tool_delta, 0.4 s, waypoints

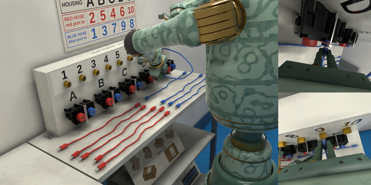R 97 346 1404, -40 87 29, 60 0 80, 15. L 91 474 1304, 23 75 62, 47 -65 60, 15. Base. Camera 554, -3 40 92, 100 6 0

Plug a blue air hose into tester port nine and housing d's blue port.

R511500505500501500485 L512500503500501500485 B500500500
